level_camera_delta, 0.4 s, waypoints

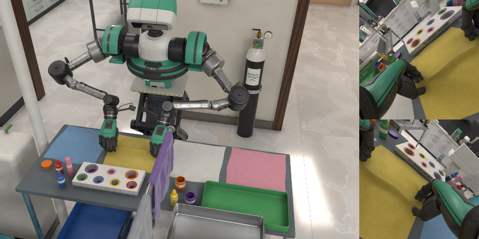R -297 1100 1280, 3 100 -4, -11 -3 -99, 23, tips 15 23 124, 21 60 125, 4 62 125, -12 58 122, -28 60 109. L -100 1099 1243, -3 100 -1, 29 2 96, 18, tips 14 -26 125, 21 -59 125, 4 -59 126, -12 -59 122, -27 -59 110. Base. Camera 1115, 0 59 81, 100 -1 0

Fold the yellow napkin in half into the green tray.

R500503500500500500494t500499500i500492500m500494500r500490500l500490500 L500503497499500500489t501497499i500509500m500509500r500508500l500509500 B500500500
